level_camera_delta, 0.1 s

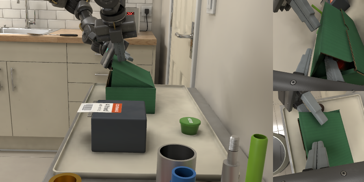R -41 155 925, 14 89 44, 99 -16 0, 0. L -28 190 989, 46 21 -86, -42 91 -1, 30. Base. Camera 1147, 1 27 96, 100 -3 0

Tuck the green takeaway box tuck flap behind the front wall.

R500500500500500500505 L498505500500500500499 B500500500
